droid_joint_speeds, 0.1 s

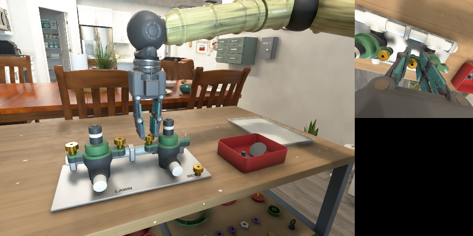R joints 105 7 76 94 105 77 94, 662 217 917, 0 1 -100, -19 -98 0, 23. Torso joints 568. Camera 221 424 1105, 79 -53 -31, -55 -83 4

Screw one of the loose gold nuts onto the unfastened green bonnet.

[0.03, 0.00, -0.03, 0.03, 0.01, -0.03, 0.39, 0.66, 0.007]
